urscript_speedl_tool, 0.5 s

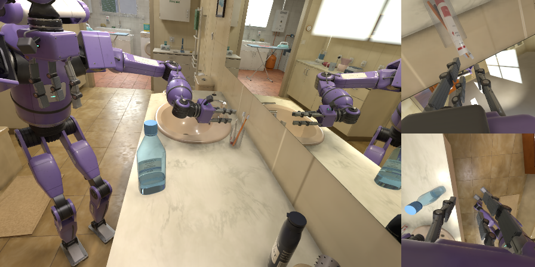R -345 225 531, 0 100 0, -98 0 18, 60. L 173 404 942, 91 18 37, -34 -21 92, 30. Camera 1413, 5 49 87, 100 -9 0

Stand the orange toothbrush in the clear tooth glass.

speedl(in_tool([0.000, 0.000, 0.000, 0.00, 0.00, 0.00]), a=5) # right
rq_move(135) # right
speedl(in_tool([0.020, 0.212, -0.015, 0.00, 0.00, 0.00]), a=5) # left
rq_move(196) # left
